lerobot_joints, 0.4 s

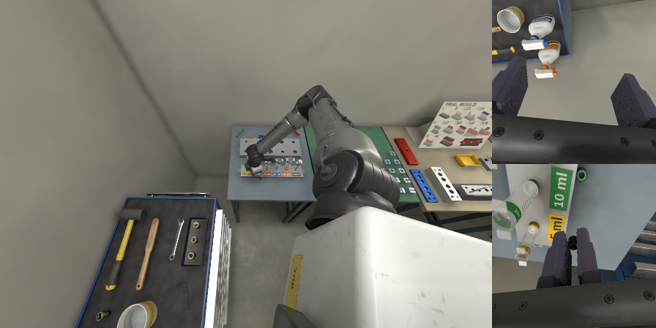R joints 25 74 -80 98 58 -42 -3, 282 -487 101, 0 0 -100, -64 77 0, 11. L joints 15 107 6 113 114 -103 25, 338 487 673, 0 0 -100, 0 100 0, 94. Torso joints 646. Base. Head -71 60. Camera 182 -63 919, 16 -48 -86, -95 -32 0
{"right_j1.pos": 24.7, "right_j2.pos": 74.3, "right_j3.pos": -79.7, "right_j4.pos": 97.7, "right_j5.pos": 58.4, "right_j6.pos": -41.7, "right_j7.pos": -3.4, "right_grip.pos": 11, "left_j1.pos": 15.5, "left_j2.pos": 106.9, "left_j3.pos": 6.3, "left_j4.pos": 113.2, "left_j5.pos": 114.3, "left_j6.pos": -103.1, "left_j7.pos": 24.6, "left_grip.pos": 100, "t1.pos": 646.0, "forward.pos": 0.0, "left.pos": 0.0, "turn_left.pos": 0.0, "pan.pos": -71.1, "tilt.pos": 59.6}

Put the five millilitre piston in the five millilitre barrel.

{"right_j1.pos": 29.8, "right_j2.pos": 73.0, "right_j3.pos": -77.7, "right_j4.pos": 88.5, "right_j5.pos": 70.5, "right_j6.pos": -44.7, "right_j7.pos": -21.5, "right_grip.pos": 9, "left_j1.pos": 15.5, "left_j2.pos": 106.8, "left_j3.pos": 6.2, "left_j4.pos": 113.2, "left_j5.pos": 114.3, "left_j6.pos": -103.1, "left_j7.pos": 24.6, "left_grip.pos": 100, "t1.pos": 646.0, "forward.pos": 0.0, "left.pos": 0.0, "turn_left.pos": 0.0, "pan.pos": -71.0, "tilt.pos": 59.6}
